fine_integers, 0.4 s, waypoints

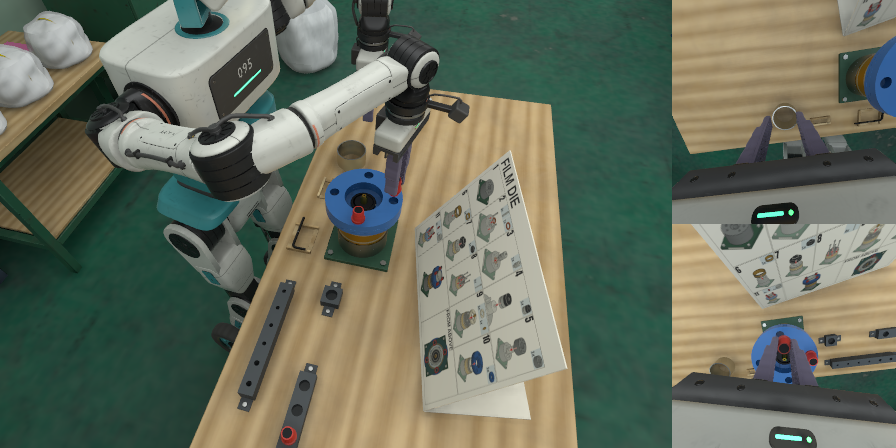R 489 -38 222, -1 0 -100, -10 -100 0, 21. L 340 200 187, 0 0 -100, 19 -98 0, 46. Base. Camera 641 -592 824, -28 54 -79, 90 43 -3
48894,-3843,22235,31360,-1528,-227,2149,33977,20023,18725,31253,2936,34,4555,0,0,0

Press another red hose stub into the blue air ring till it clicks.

48911,-3013,20003,31456,-1257,-85,0,33976,20002,18728,31243,2934,28,4555,0,1,0
